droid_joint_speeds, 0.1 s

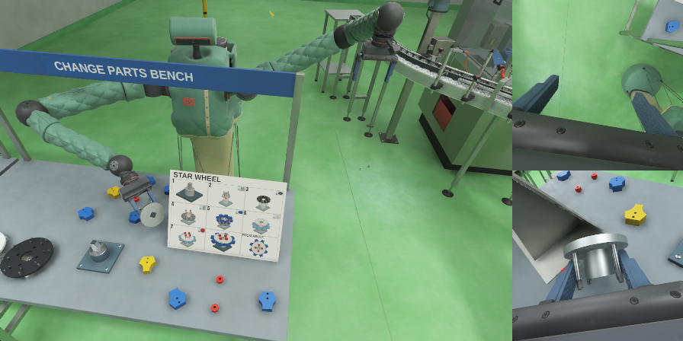R joints 90 53 -101 122 -136 31 48, 759 -77 87, 58 61 -53, 72 -69 0, 58. L joints 35 119 -11 98 119 -111 2, 418 739 514, 0 0 -100, 0 -100 0, 110. Torso joints 583. Base. Camera 1503 354 970, -75 -2 -66, -5 100 3

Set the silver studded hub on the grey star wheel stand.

[0.06, 0.02, 0.01, 0.05, 0.06, 0.23, 0.08, 0.56, 0.01, 0.00, 0.00, 0.00, 0.00, 0.00, 0.00, 0.00, 0.001, 0.000, 0.000, 0.00]
